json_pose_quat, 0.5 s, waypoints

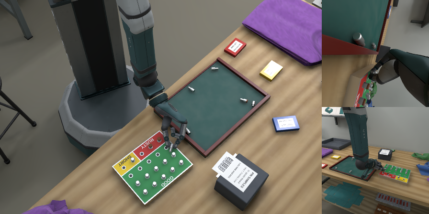R 659 86 33, 69 -43 -58, 55 84 4, 1, tips 15 35 124, 16 57 126, 6 44 70. Camera 1164 -145 1133, -50 19 -84, 38 93 -1
{"arm": {"position": [0.659, 0.086, 0.033], "rotation": [0.444, 0.261, 0.849, -0.115], "gripper": 0.001, "thumb": [0.015, 0.035, 0.124], "index": [0.016, 0.057, 0.126], "middle": [0.006, 0.044, 0.070]}}

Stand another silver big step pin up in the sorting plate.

{"arm": {"position": [0.659, 0.085, 0.045], "rotation": [0.435, 0.271, 0.852, -0.111], "gripper": 0.000, "thumb": [0.016, 0.043, 0.122], "index": [0.017, 0.047, 0.122], "middle": [0.007, 0.044, 0.066]}}
